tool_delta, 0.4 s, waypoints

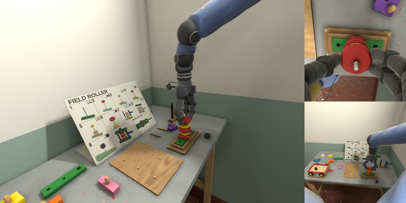R 127 293 598, 0 100 -1, 61 0 79, 49, tips 0 -36 176, 15 35 178, -15 35 178. Base. Camera 423, -2 32 95, 100 7 0

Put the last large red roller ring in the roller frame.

R499500513500500500485t500520495i500485497m500484496 B500500500
